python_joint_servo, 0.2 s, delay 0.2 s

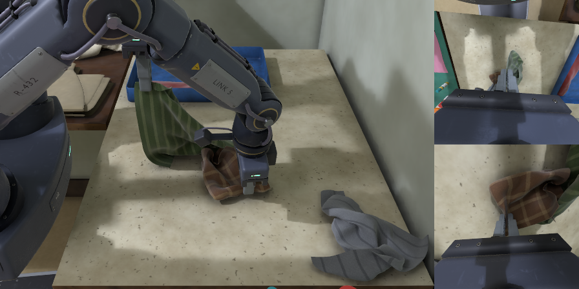R joints -12 55 -3 86 -8 39 18, 535 -56 25, 3 22 -98, 1 98 22, 6. L joints -34 23 5 107 -19 65 43, 352 22 223, 0 0 -100, 12 99 0, 2. Torso joints 490. Base. Camera 398 -712 611, 9 80 -59, 99 -11 0
right.servo_j([-0.213, 0.965, -0.051, 1.495, -0.143, 0.683, 0.307])
right.gripper.move(0.006)
left.servo_j([-0.600, 0.397, 0.093, 1.864, -0.333, 1.133, 0.747])
left.gripper.move(0.002)
torso.move(0.490)
base.move(0.000, 0.000, 0.000)

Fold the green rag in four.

right.servo_j([-0.142, 0.932, -0.039, 1.521, -0.123, 0.673, 0.272])
left.servo_j([-0.667, 0.471, 0.110, 1.822, -0.335, 1.118, 0.835])
left.gripper.move(0.003)
